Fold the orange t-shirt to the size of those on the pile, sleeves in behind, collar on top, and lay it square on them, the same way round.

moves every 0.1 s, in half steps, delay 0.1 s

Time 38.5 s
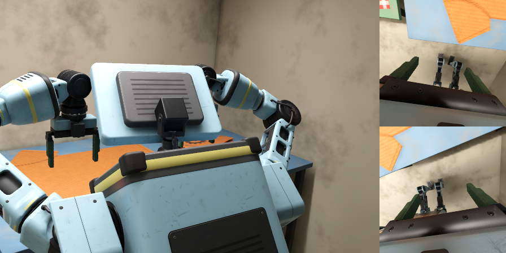C515 R513595543500600500584500554110e581571557 L428600498501600500584499554110e380569443

hold
R500496500e496504505 L500496500
R500488500e487510514 L502488499e496504509
R502478499e480508518 L502476499e497502515
R500468500e485492511 L500468500e499492514
R499458498e492472502 L500458500e501484513
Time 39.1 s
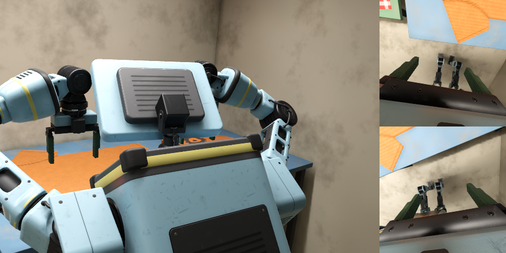C515 R513590543500600500584500554110e578571560 L428595498501600500584499554110e380569445

R501446497501500502500e497456495 L502448499e503476512
R502450499e500454493 L502450499501500502500e504470507
R500458500e500456493 L500456500e503470505
R498458501e500456493 L500456500e503470505
R498458501e501456495 L500458500e504470502
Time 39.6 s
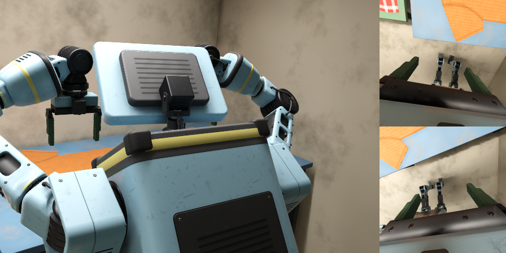C515 R514578543500600501584500554110e578562558 L428583498500600500584500554110e380563447

R500458500e501458495 L500460500e503468501
R502458499e501458495 L500458500e503466501
R502456499e501456495 L500456500e503466501
R500456500e500454493 L500456500e504464500
R500458500e500458493 L500460500e504466500
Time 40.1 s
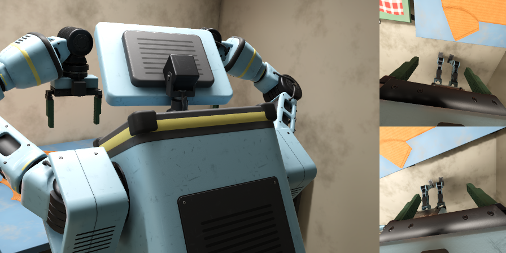C515 R514565543500600501584500554110e579548556 L428570498500600500584500554110e382552448

R500462500e501462495 L500462500e504468500
R500462500e500462496 L500460500e503466498
R500460500e501458495 L502458499e504462495
R499458498e503456494 L502458499e505458493
R500456500503500501500e502456492 L500458500e505456493
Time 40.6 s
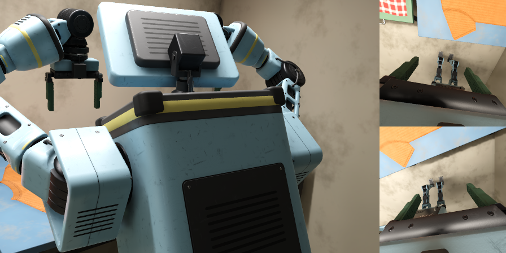C515 R514554543500600500584500554110e579536555 L428559497500600500584500554110e383541447

R500458500e500458493 L498460501e507458492
R500462500500500500500e500460493 L498462501e507462492
R498468501e502462492 L500466500e507464492
R499478503497500499500e505466493 L499478503e506470490
R499490503e502480496 L498492504499500498500e501480495
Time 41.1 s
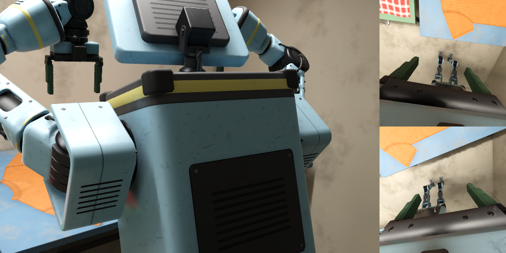C515 R513545543500600501584500554110e580528553 L428550498500600500584500554110e385533446

R498500504 L498500504e500496496
L498506501
hold
hold
hold
